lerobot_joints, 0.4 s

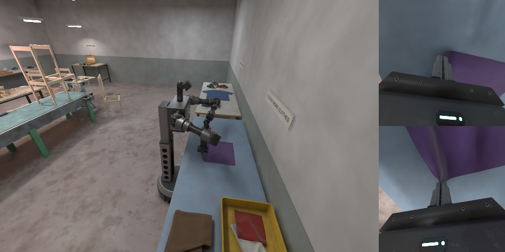R joints 83 26 -121 131 -67 -27 102, 329 -205 64, 0 0 -100, 100 -3 0, 2. L joints 83 24 -120 129 -67 -25 99, 337 190 64, 0 0 -100, 100 -3 0, 2. Torso joints 813. Base. Camera 372 -1493 1180, -13 85 -50, 99 16 2
{"right_j1.pos": 82.8, "right_j2.pos": 26.5, "right_j3.pos": -121.3, "right_j4.pos": 130.5, "right_j5.pos": -66.6, "right_j6.pos": -26.7, "right_j7.pos": 101.8, "right_grip.pos": 2, "left_j1.pos": 82.8, "left_j2.pos": 24.2, "left_j3.pos": -120.3, "left_j4.pos": 128.7, "left_j5.pos": -67.0, "left_j6.pos": -25.3, "left_j7.pos": 99.5, "left_grip.pos": 2, "t1.pos": 813.0, "forward.pos": 0.0, "left.pos": 0.0, "turn_left.pos": 0.0}

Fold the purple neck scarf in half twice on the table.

{"right_j1.pos": 88.6, "right_j2.pos": 27.7, "right_j3.pos": -118.4, "right_j4.pos": 129.6, "right_j5.pos": -67.9, "right_j6.pos": -18.6, "right_j7.pos": 100.1, "right_grip.pos": 1, "left_j1.pos": 88.8, "left_j2.pos": 25.2, "left_j3.pos": -118.2, "left_j4.pos": 127.8, "left_j5.pos": -67.4, "left_j6.pos": -17.8, "left_j7.pos": 97.7, "left_grip.pos": 1, "t1.pos": 814.7, "forward.pos": 0.1, "left.pos": 0.0, "turn_left.pos": 0.0}
